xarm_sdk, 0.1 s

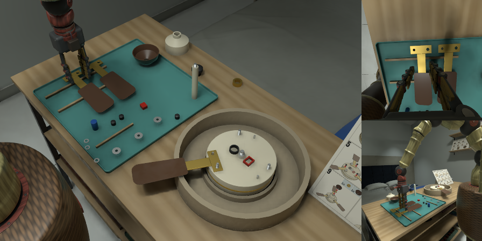R 424 431 58, 0 0 -100, 100 8 0, 44. Base. Camera 135 -542 868, 40 54 -74, 79 -61 -1
arm.set_servo_cartesian([424.0, 431.3, 58.1, 180.0, -0.2, 94.3])
arm.set_gripper_position(286)
base.move(0.0, 0.0, 0.0)

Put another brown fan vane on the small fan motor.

arm.set_servo_cartesian([423.6, 431.3, 50.3, 180.0, -0.2, 94.3])
base.move(0.0, -0.2, 0.0)
